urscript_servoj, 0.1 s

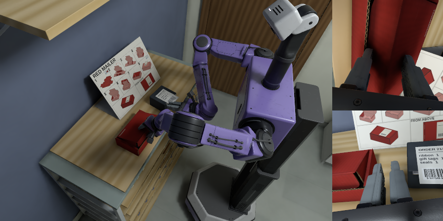R joints 93 11 58 124 -37 143 72, 448 -33 1009, 93 -16 -32, -16 -99 3, 13. L joints 127 24 30 119 -121 -38 24, 532 130 964, 57 -12 -82, 80 -18 58, 46. Torso joints 824. Base. Camera 253 736 1927, 17 -61 -77, -95 -30 2
servoj([1.6210, 0.1845, 1.0117, 2.1638, -0.6437, 2.4899, 1.2645]) # right
rq_move(220) # right
servoj([2.2206, 0.4158, 0.5233, 2.0685, -2.1034, -0.6712, 0.4163]) # left
rq_move(131) # left
set_torso([0.824])
set_base([0.000, 0.000, 0.0000])

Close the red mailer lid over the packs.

servoj([1.6215, 0.1840, 1.0134, 2.1638, -0.6423, 2.4896, 1.2631]) # right
servoj([2.3131, 0.2607, 0.4507, 1.9576, -1.4426, -0.4976, -0.1491]) # left
rq_move(130) # left
set_base([0.000, 0.000, 0.0005])
